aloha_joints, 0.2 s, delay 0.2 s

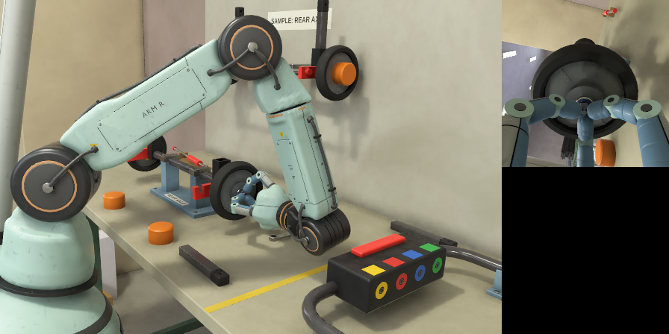R joints 28 40 112 64 103 32, 357 34 98, -1 100 0, -32 -1 -95, 7, tips 0 -13 133, 9 6 133, -9 5 133. Torso joints 157. Base. Camera -215 -772 422, 57 78 -25, 81 -59 2
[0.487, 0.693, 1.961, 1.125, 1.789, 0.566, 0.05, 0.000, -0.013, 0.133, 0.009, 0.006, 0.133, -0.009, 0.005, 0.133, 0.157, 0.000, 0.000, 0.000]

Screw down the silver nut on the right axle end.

[0.484, 0.692, 1.959, 1.124, 1.793, 1.518, 0.00, 0.000, -0.005, 0.128, -0.001, 0.000, 0.125, 0.002, -0.001, 0.125, 0.157, 0.000, 0.000, 0.000]
